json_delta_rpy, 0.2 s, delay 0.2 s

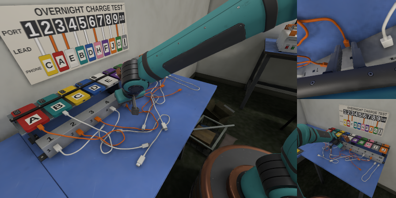R 652 -248 28, 29 -46 -84, 85 53 0, 21. Camera 526 227 403, 4 -80 -59, -100 -4 -2

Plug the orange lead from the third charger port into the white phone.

{}
